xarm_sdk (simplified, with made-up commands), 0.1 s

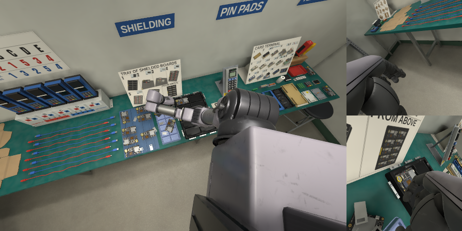R 323 -488 54, -7 17 -98, -65 -75 -8, 27, tips 15 17 109, 23 75 110, 5 44 74, -11 40 66, -27 37 59. L 299 360 194, 0 0 -100, -100 0 0, 96, tips 15 12 123, 26 -105 124, 5 -106 125, -16 -106 122, -40 -102 103. Base. Head -76 66. Camera 174 -58 900, 10 -40 -91, -97 -24 0
right.set_servo_cartesian([323.2, -487.6, 54.2, -175.2, 9.1, -40.3])
right.set_gripper_position(240)
right.move_thumb(15.4, 17.4, 108.7)
right.move_index(23.5, 75.2, 109.5)
right.move_middle(5.0, 43.7, 74.1)
right.move_ring(-11.3, 40.0, 65.9)
right.move_little(-27.0, 37.3, 59.0)
left.set_servo_cartesian([299.1, 359.8, 194.0, -180.0, 0.1, -89.9])
left.set_gripper_position(850)
left.move_thumb(15.0, 12.0, 123.1)
left.move_index(25.9, -105.5, 124.4)
left.move_middle(5.0, -106.2, 125.3)
left.move_ring(-16.1, -106.3, 121.7)
left.move_little(-39.7, -102.0, 103.2)
base.move(0.0, 0.0, 0.0)
head.move(-76.0, 65.8)

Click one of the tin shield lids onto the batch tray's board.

right.set_servo_cartesian([345.0, -465.1, 52.3, -178.0, 12.4, -54.8])
right.set_gripper_position(237)
right.move_thumb(15.4, 17.2, 108.7)
right.move_index(23.4, 74.9, 109.6)
right.move_middle(5.0, 43.9, 73.7)
right.move_ring(-11.5, 40.0, 66.0)
right.move_little(-27.3, 37.3, 59.1)
left.set_servo_cartesian([299.3, 359.5, 193.9, -180.0, 0.0, -90.0])
base.move(0.0, 0.1, 0.0)
head.move(-75.9, 65.8)
